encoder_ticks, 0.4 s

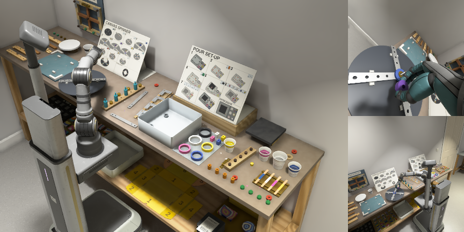R joints -40 9 -2 94 33 55 -62, 352 346 968, 0 0 -100, 6 100 0, 22, tips 13 21 105, 20 55 106, 5 56 105. Torso joints 417. Base. Camera -856 -1417 2248, 59 53 -61, 66 -75 -1
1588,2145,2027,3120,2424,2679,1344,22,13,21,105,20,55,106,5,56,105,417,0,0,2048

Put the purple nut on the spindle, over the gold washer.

1552,2306,2063,2927,2409,2711,1354,7,14,36,101,19,47,103,5,49,102,417,0,0,2048
